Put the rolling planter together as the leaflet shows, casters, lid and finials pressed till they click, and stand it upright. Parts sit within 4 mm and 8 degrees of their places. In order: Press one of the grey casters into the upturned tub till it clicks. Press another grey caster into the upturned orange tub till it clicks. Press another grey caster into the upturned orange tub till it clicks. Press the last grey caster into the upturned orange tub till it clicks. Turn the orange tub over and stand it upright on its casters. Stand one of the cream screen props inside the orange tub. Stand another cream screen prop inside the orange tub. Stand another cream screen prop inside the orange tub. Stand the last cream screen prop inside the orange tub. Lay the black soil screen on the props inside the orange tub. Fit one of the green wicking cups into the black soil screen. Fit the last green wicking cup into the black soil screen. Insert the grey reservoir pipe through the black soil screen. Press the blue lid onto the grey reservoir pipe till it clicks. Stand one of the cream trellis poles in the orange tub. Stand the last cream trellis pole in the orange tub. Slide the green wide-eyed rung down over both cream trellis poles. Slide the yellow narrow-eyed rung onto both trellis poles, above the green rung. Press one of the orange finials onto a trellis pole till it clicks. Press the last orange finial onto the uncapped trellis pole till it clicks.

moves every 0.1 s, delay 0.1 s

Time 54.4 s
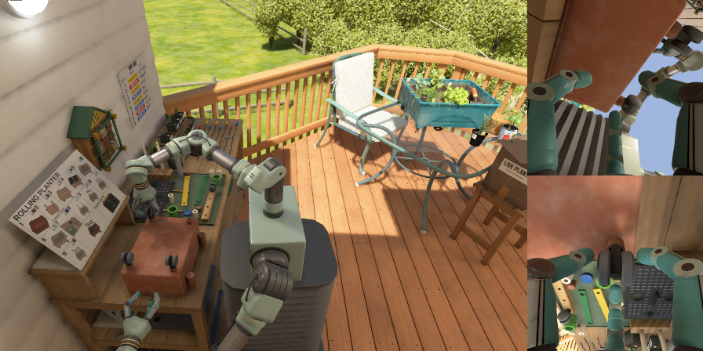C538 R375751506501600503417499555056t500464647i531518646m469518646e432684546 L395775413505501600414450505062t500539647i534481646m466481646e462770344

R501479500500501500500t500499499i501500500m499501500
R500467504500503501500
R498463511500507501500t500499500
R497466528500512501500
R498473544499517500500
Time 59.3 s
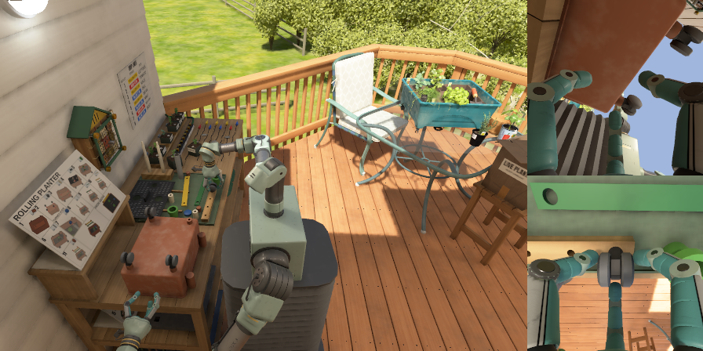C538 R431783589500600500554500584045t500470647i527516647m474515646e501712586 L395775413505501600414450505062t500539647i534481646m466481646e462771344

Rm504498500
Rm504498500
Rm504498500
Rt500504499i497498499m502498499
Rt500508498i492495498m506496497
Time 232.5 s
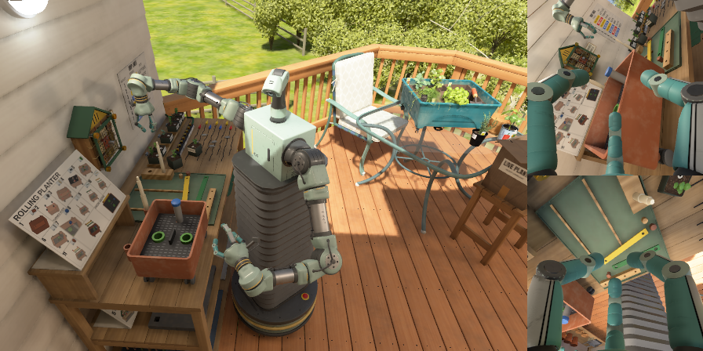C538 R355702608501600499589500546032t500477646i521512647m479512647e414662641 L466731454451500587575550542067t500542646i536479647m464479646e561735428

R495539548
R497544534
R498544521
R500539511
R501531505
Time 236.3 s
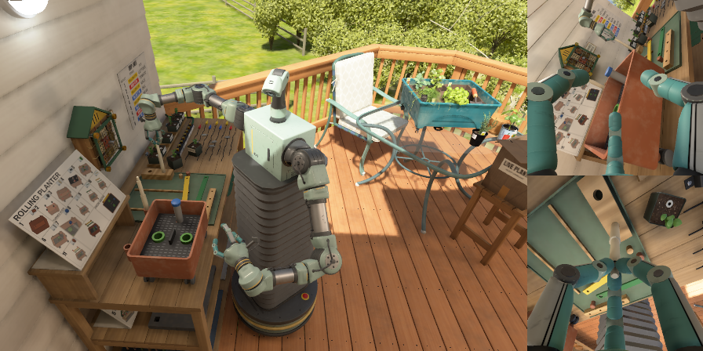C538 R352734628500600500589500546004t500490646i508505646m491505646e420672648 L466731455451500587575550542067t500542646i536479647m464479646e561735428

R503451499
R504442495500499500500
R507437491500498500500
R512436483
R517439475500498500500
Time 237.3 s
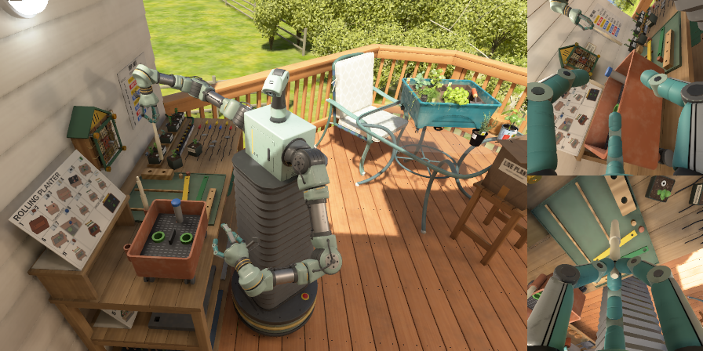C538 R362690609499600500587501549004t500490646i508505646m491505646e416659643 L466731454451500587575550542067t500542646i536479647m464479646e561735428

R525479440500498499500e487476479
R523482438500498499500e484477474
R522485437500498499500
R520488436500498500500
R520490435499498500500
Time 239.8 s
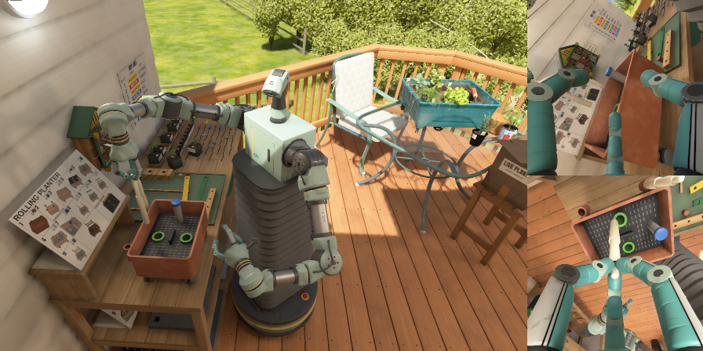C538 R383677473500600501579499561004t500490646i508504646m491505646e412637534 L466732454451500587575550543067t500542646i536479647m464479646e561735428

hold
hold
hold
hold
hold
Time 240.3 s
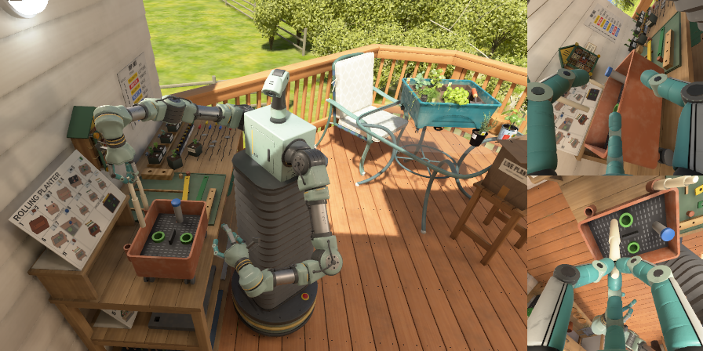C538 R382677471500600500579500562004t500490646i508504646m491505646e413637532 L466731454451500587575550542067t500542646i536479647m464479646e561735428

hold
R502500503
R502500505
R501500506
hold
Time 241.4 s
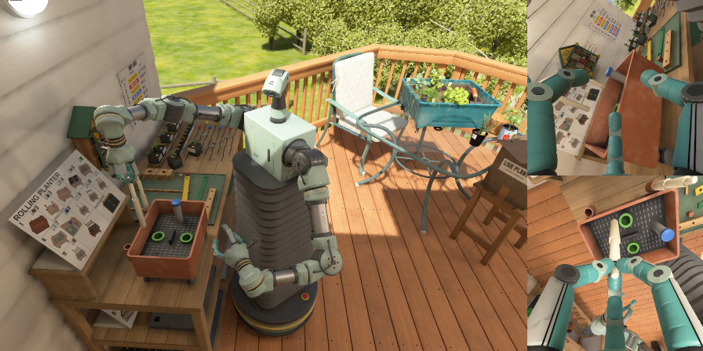C538 R382677471500600500579500562004t500490646i508505646m491505646e413637532 L466731454451500587575550542067t500542646i536479647m464479646e561735428

B516523483
B524534474
B530543469
B534547466
B535548465
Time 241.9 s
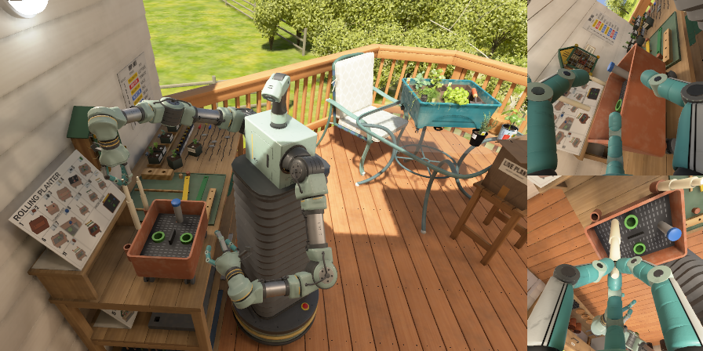C538 R376678464500600500584500555004t500490646i508505646m491505646e412638519 L459731439458500591579550536067t500542646i536479647m464479646e549735402

B532545467
B527538472
B520528479
B512516487
hold
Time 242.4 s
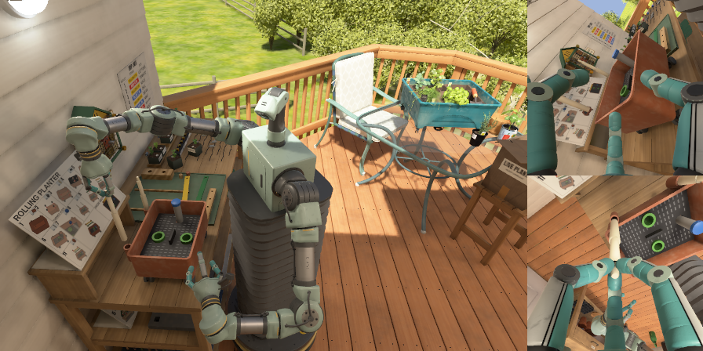C538 R367677453500600501589500546004t500490646i508505646m491505646e409637510 L448732420468500595582550528067t500542646i536479647m464479646e536735378

hold
R505499505
hold
hold
hold
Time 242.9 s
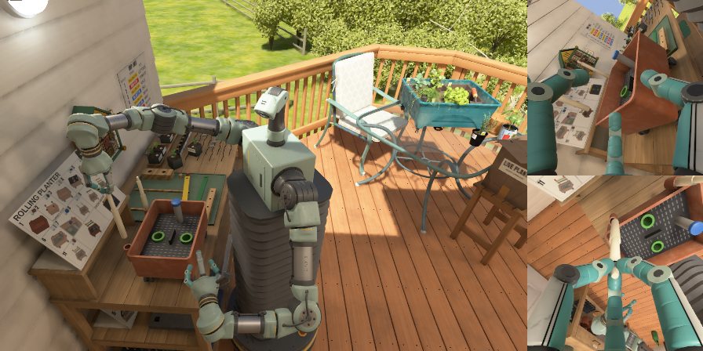C538 R368677455500600500589500546004t500490646i508505646m491505646e410637508 L448731422468500595582551527067t500542646i536479647m464479646e536735378

hold
hold
hold
hold
R502499503
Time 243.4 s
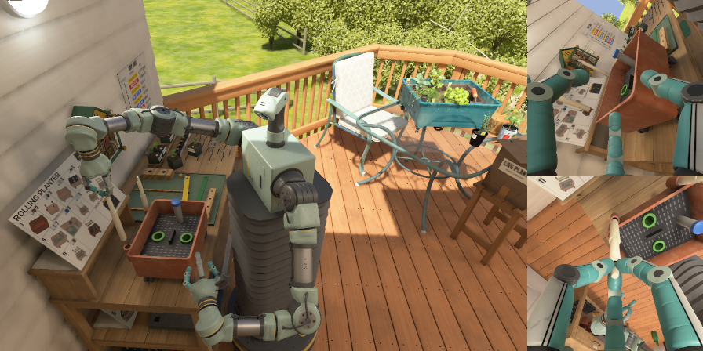C538 R368677454500600500589500546004t500490646i508505646m491505646e410637509 L447732421468500595582550527067t500542646i536479647m464479646e536735377

hold
hold
R501502501
R501505502i478486483
R502508501
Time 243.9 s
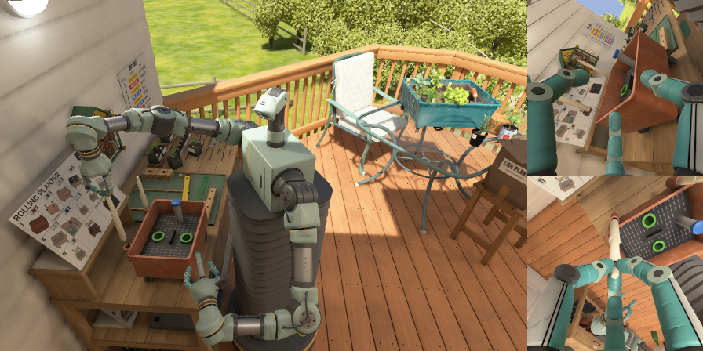C538 R368678454500600500589500546004t500490646i508505646m491505646e410638508 L448732421468500595582550527067t500542646i536479647m464479646e536735377

R502509501500500499500
R502507501
hold
hold
hold
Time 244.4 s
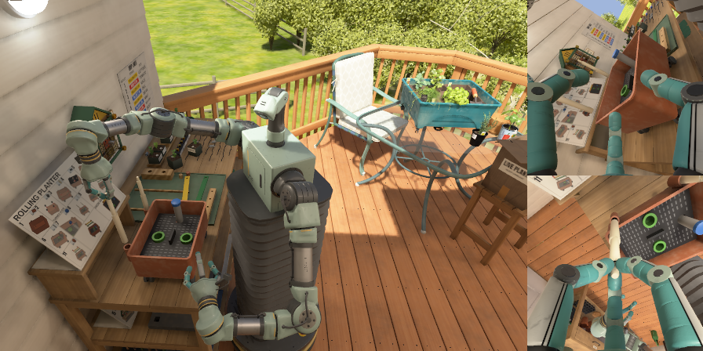C538 R368681453501600501589499546004t500490646i508504646m491505646e409639508 L448731421468500595582550527067t500542646i536479647m464479646e536735377

hold
hold
hold
R502506503499500500500
R502512503
R502516503
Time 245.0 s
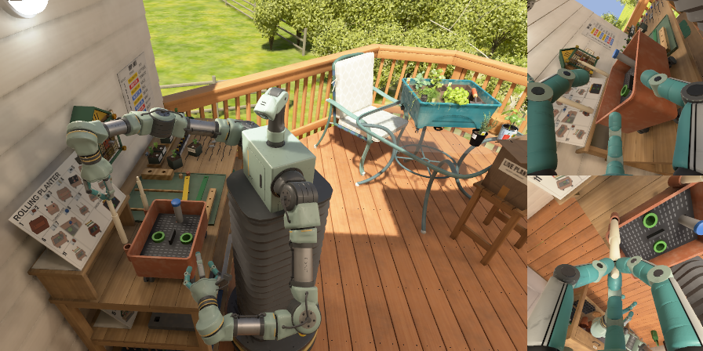C538 R368682453501600500589499546004t500490646i508504646m491505646e409640509 L448731421468500595582550527067t500542646i536479647m464479646e536735377

R502514503
R501511503
R501508502
R502506502
R502505502
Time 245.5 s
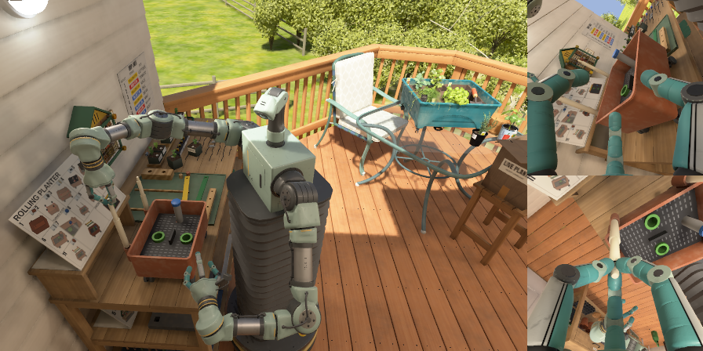C538 R368688453501600500589499546004t500490646i508504646m491505646e406644512 L448731421468500595582550527067t500542646i536479647m464479646e536735377

R502503502
hold
Ri477488483
hold
hold
R502506502
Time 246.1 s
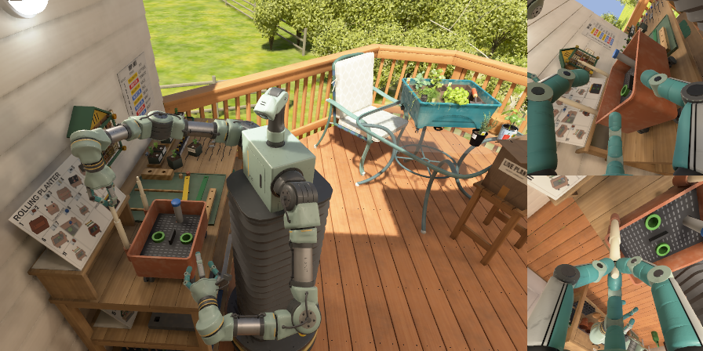C538 R368689453501600500589499546004t500490646i508505646m491505646e406644512 L448731421468500595582550527067t500542646i536479647m464479646e536735377

R501514503
R501523503
R501527503
R501529502
R501527502
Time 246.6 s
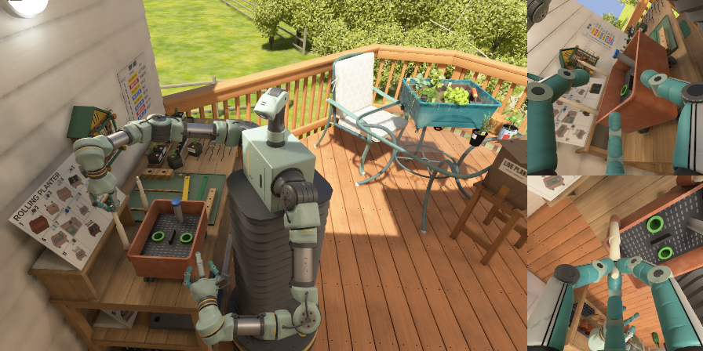C538 R368699454501600500589499546004t500490646i508505646m491505646e403650515 L447731421468500595582550527067t500542646i536479647m464479646e536735377

R502523502
R502518502
hold
R501504502
hold
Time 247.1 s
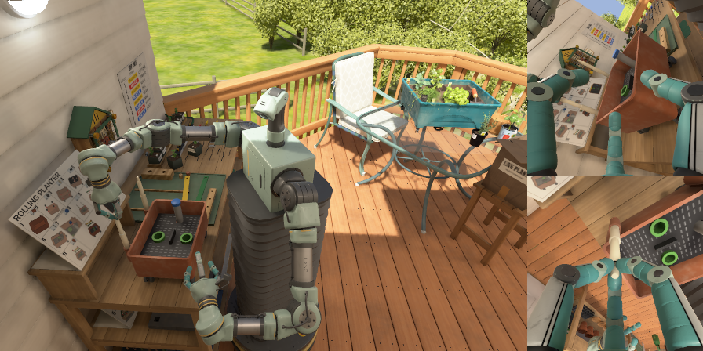C538 R368706454501600500589499546004t500490646i508505646m491505646e402655516 L448731421468500595582550527067t500542646i536479647m464479646e536735377

hold
R501500502t500509496i488493493m513494493
R501499502t500499500i499500500m501500500
Rt500498500i501501500m499501500
Rt500498500i502501500m498501500
Rt500497499i503502499m497502499
Rt500492500i508504500m493504500
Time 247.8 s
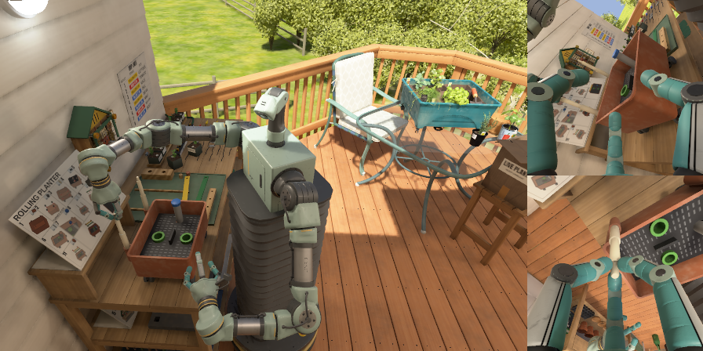C538 R368706454501600500589499546010t500487646i511506647m488506646e402655516 L448731421468500595582550527067t500542646i536479647m464479646e536735377

Rt500492500i509505500m492505500
Ri506504500m494504500
Ri503502500
Rt500499500m499501500
R501498502
hold
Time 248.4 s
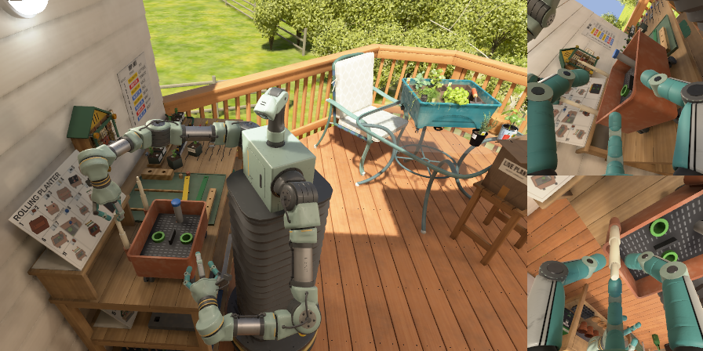C538 R368706454501600500589499546027t500479646i519511646m481511646e401655516 L448731421468500595582550527067t500542646i536479647m464479646e536735377

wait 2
Rt500496501i503501501m498501501
Rt500482506i515508505m485509505
Rt500461506i534519505m467519505
Rt500452500i544525500m456525500
Rt500459494i537521495m463521495
hold
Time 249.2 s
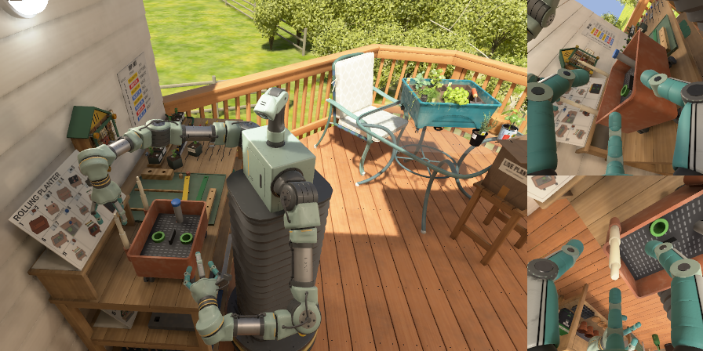C538 R368706454501600500589499546116t500433651i557532652m444532651e402655516 L448731421468500595582550527067t500542646i536479647m464479646e536735377

hold
hold
hold
hold
R501489502
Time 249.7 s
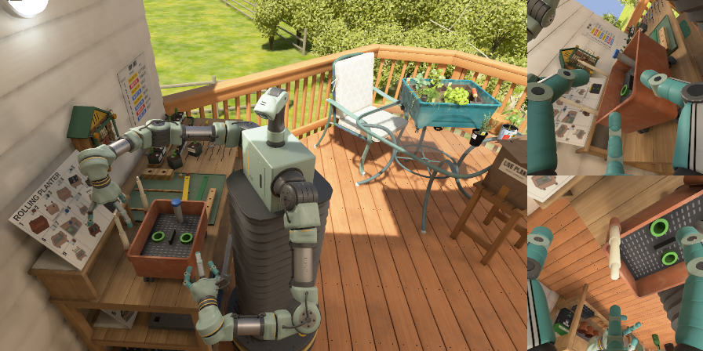C538 R368706454501600500589499546142t500417646i571540647m429541647e402655516 L448731421468500595582550527067t500542646i536479647m464479646e536735377

R502479502t500506501i497498500m504498500
R506467502500501500500t500514501i490495500m511494500
R513461505500502500500i490495500
R525463515500504500500t500509499i491495499m510495499
R536470528500504500500t500505499i491495499m510494499
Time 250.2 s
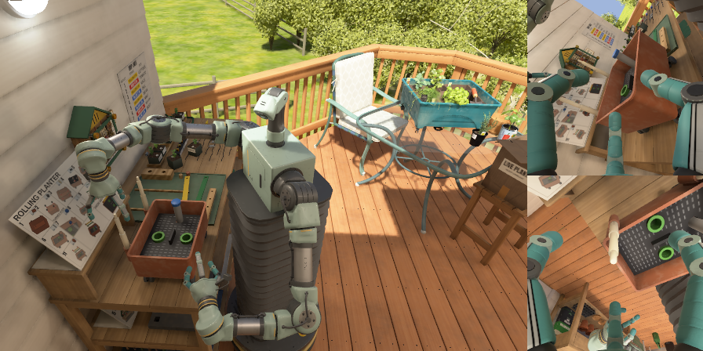C538 R369697454501600500589499545126t500430647i562536647m439535647e403649515 L447731421468500595582550527067t500542646i536479647m464479646e536735377

R541483542500505500500t500505500i491494500m510494500e490497552
R540495552500505500500t500505500i490494500m511493500
R535506557500505499500t500507500i489494500m511493500
R531513559500505499500t500508500i490494500m511494500
R528518560501505499500t500509500i490494499m511494496
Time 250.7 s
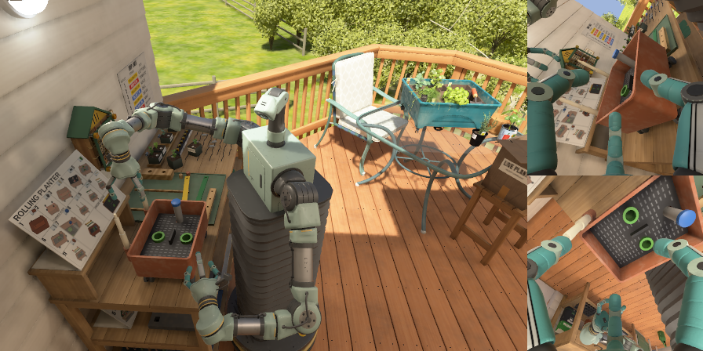C538 R385690470500600499592500539096t500439647i547527647m454526646e400647538 L448731421468500595582550527067t500542646i536479647m464479646e536735377

R525521561501505499500t500509500i490494494m511494492
R523523561501505499500t500509500i490494491m506497494
R521524561500505499500t500508500i495497494m504498494
R519526560500505499500t500512493i496498494m503498495
R518527560500505500500t500512490i497499496
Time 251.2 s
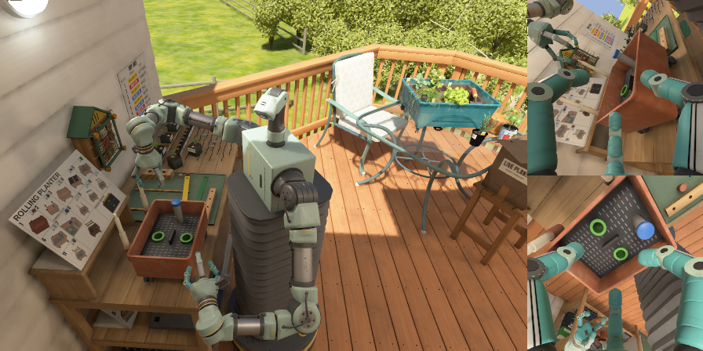C538 R396700498500600499595500531063t500454646i532518639m469518638e402657570 L448731421468500595582550527067t500542646i536479647m464479646e536735377

R516528560501505500500t500509493i499500500m501499500
R516529559501505500500t500503501i495497498m505497498
R515529558501505500500t500497503i499499499m500500499
R514530558500505500500t500501497i500500498
R513531558500505500500t500503496i500500499m500500499
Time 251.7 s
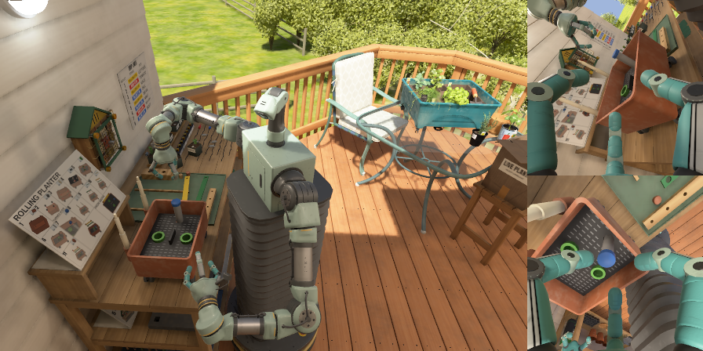C538 R402713524500600500597500524051t500463641i528516635m472516634e413667596 L447731421468500595582550527067t500542646i536479647m464479646e536735377

R513532558500505500500t500505497i495497498m505497498
R512533557501505500500t500501497i501500500m499500500
R511533556501505500500t500499498
R511534555500505500500t500499498i503502501m497502501
R511535555500505500500
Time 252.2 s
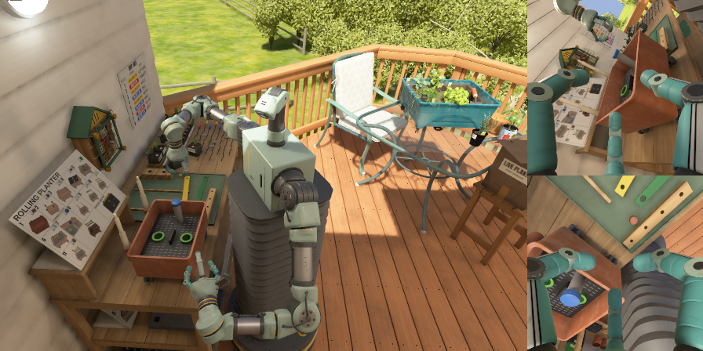C538 R406727546500600500599500517048t500467635i528516634m472516634e429672613 L447731421468500595582550527067t500542646i536479647m464479646e536735377

R511535555500505500500
R510536555501505500500
R510537554500505501500
R509539553500505501500
R509540552500505501500
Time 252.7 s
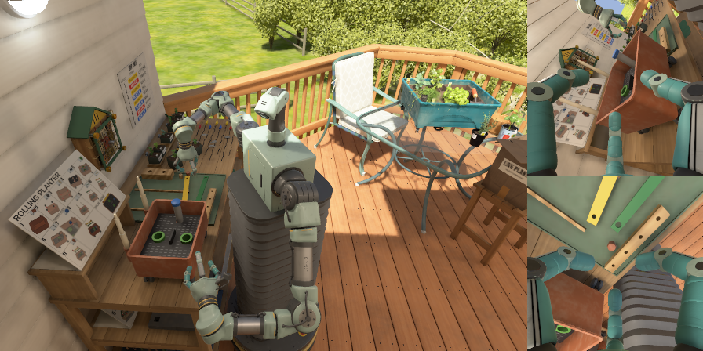C538 R410745573500600500600500509050t500467634i529517635m471517634e455671628 L447731421468500595582550527067t500542646i536479647m464479646e535735377

R509541551501505500500
R509542549501505500500
R509543548500505501500e515502505
R508545545500505501500
R508546542500505501500
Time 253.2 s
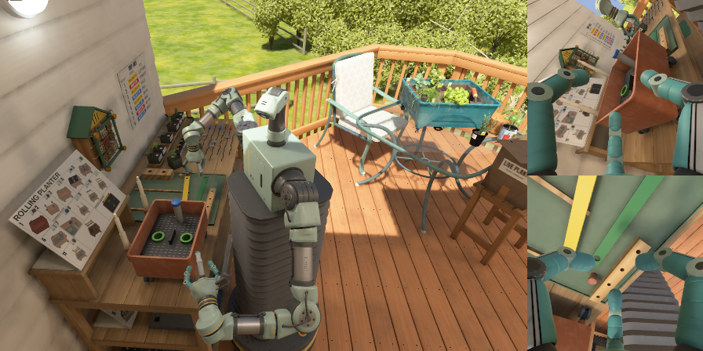C538 R414764594500600500600500501050t500467634i529517635m471517634e464670631 L447731421468500595582550527067t500542646i536479647m464479646e535735377

R507544535500505501500
R506541528501504501500
R504534519501503501500
R503528512500502500500
R502517506500502500500
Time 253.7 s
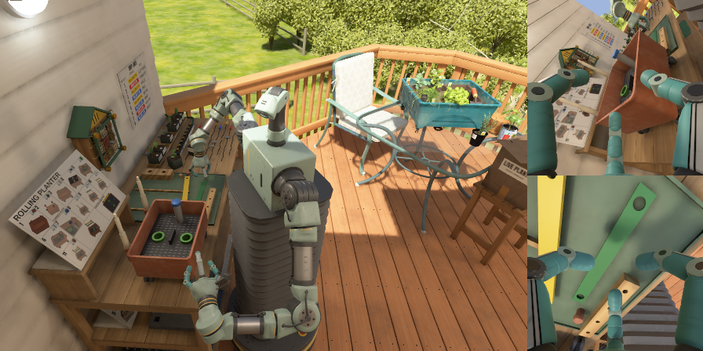C538 R416782608500600500600500495050t500467634i529517635m471517634e459673629 L447731421468500595582550527067t500542646i536479647m464479646e535735377

hold
hold
hold
hold
hold
R501499498
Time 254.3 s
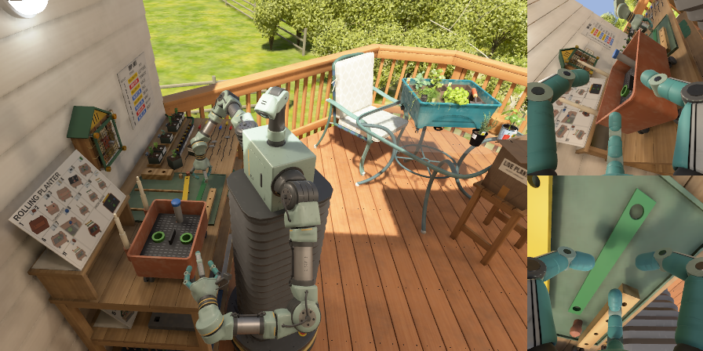C538 R416786609500600500600500494050t500467634i529517635m471517634e458673629 L447731421468500595582550527067t500542646i536479647m464479646e535735377

R501499497
R501499497
R501498498
hold
hold
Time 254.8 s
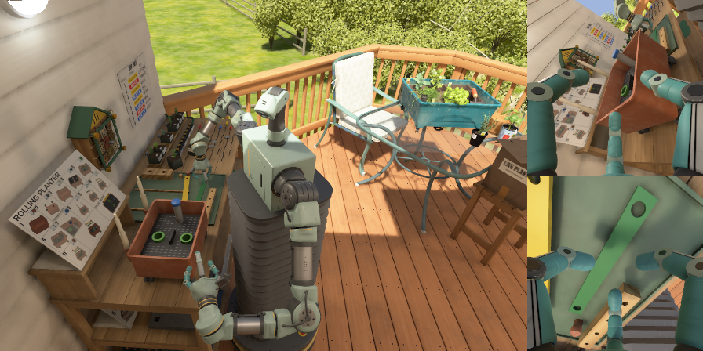C538 R416786608500600500600500494050t500467634i529517635m471517634e457673629 L447731421468500595582550527067t500542646i536479647m464479646e535735377

hold
R502509501
R502519501
R503526501
R502527501 L501499500
R502522501
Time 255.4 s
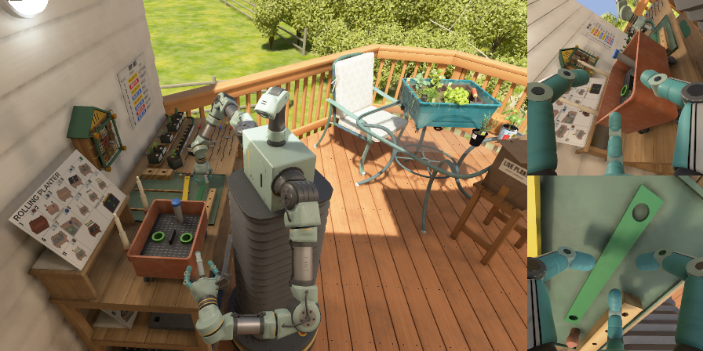C538 R416794608500600500600500494050t500467634i529517635m471517634e451676626 L447731421468500595582550527067t500542646i536479647m464479646e535735377

R501516500
R502509500
R501505499
hold
hold
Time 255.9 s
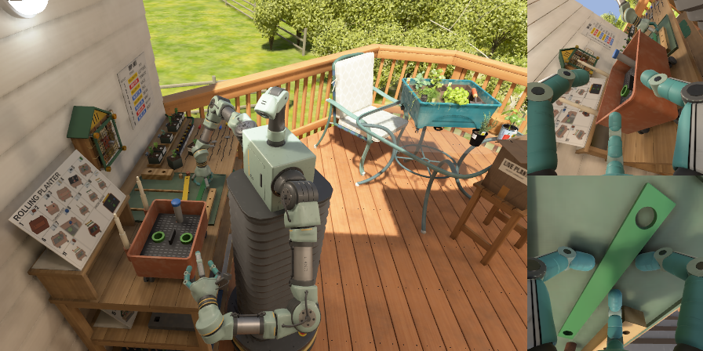C538 R416798608500600500600500494050t500467634i529516634m471516634e447678624 L448731421468500595582550527067t500542646i536479647m464479646e535735378

R501501500500499500500
Rt500505499i496498499m504498499
Rt500506499i495498499
hold
R501501500t500501500i496498500m505497500
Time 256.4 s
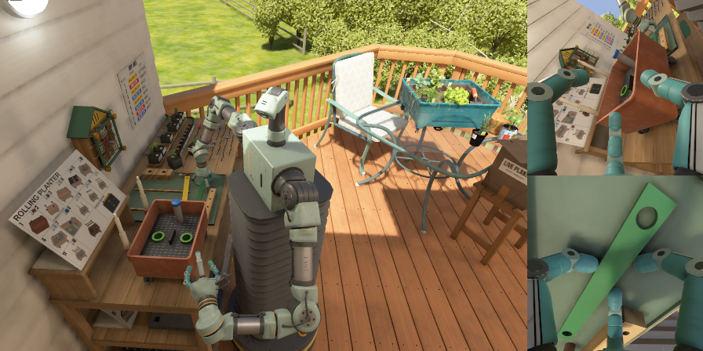C538 R416798608500600500600500494043t500472633i526515633m474515633e447678624 L447731421468500595582550527067t500542646i536479647m464479646e535735377

Ri495497500
Rt500504500m504497500
Rt500502500i495497500m500500499
Rt500501500i495497500m499500500
hold
Ri495497500
Ri495497500
hold
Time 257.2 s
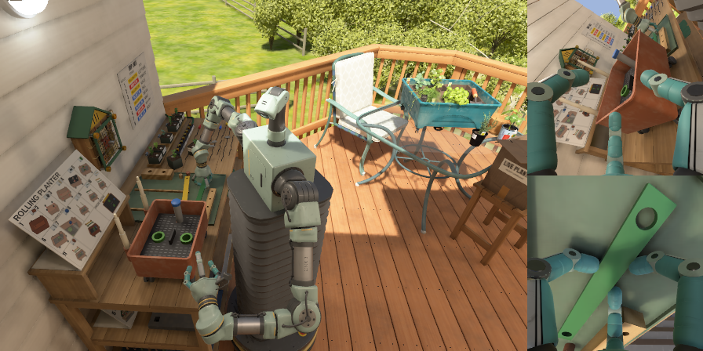C538 R416798609500600501600500494038t500471633i520512633m476514633e447678624 L448731421468500595582550527067t500542646i536479647m464479646e535735378

Ri495496500
hold
Ri495496499
Ri495496499
hold
Rt500502499i498498499m501500499
Rt500504498i495497497m505498498
Rt500507497i492495495m508496496
Rt500507497i490493495m508495496
Rm505496497
Ri495493497
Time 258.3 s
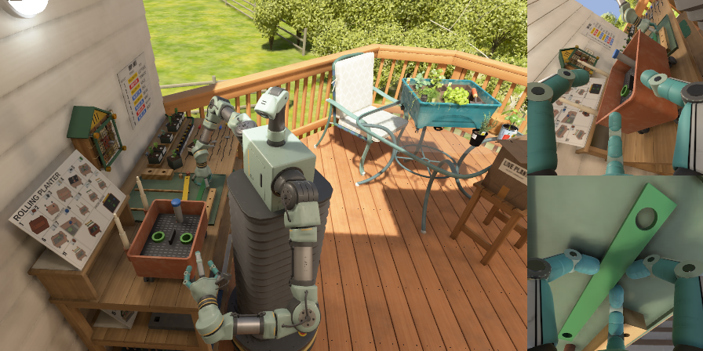C538 R416799609500600500600500494030t500473632i515512632m481513631e447678624 L447731421468500595582550527067t500542646i536479647m464479646e535735378

Rm503495498
hold
hold
Rt500507498i497492497m502495499
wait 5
R501494499
R502487499t500507497i498491496m501495498
R501475500
R501464500
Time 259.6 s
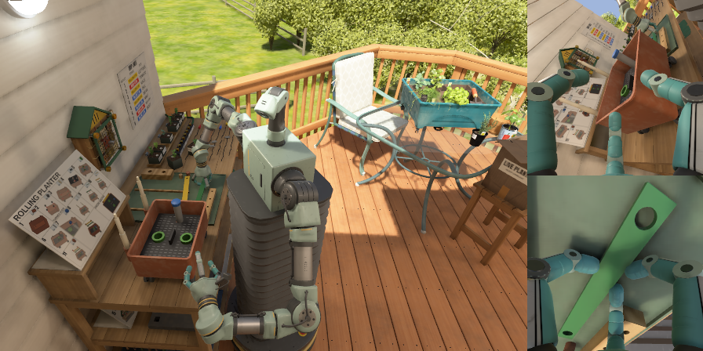C538 R416796608500600500600500495030t500472633i516512632m482512631e450676626 L447731421468500595582550527067t500542646i536479647m464479646e535735377

R501453499e531481513 Le500500500
R502446499i498492497m500495499
R501439498
R500434497
R499431495
